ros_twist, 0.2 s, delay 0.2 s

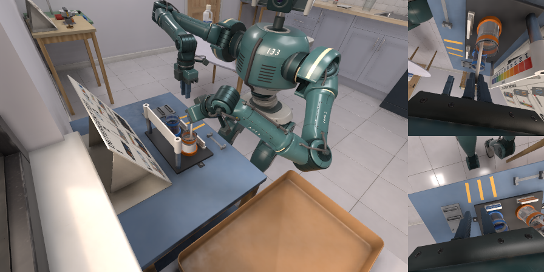R 335 -174 146, 0 0 -100, 9 100 0, 22. L 440 -6 171, -6 -71 -70, 100 -9 0, 7. Base. Camera 818 429 599, -53 -52 -67, -74 67 7

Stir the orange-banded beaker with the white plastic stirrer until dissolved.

right_twist: {linear: {x: 0.000, y: 0.000, z: 0.000}, angular: {x: 0.00, y: 0.00, z: 0.00}}
right_gripper: {position: 0.022}
left_twist: {linear: {x: 0.077, y: -0.073, z: 0.000}, angular: {x: 0.00, y: 0.00, z: 0.00}}
left_gripper: {position: 0.000}
cmd_vel: {linear: {x: 0.000, y: 0.000}, angular: {z: 0.00}}
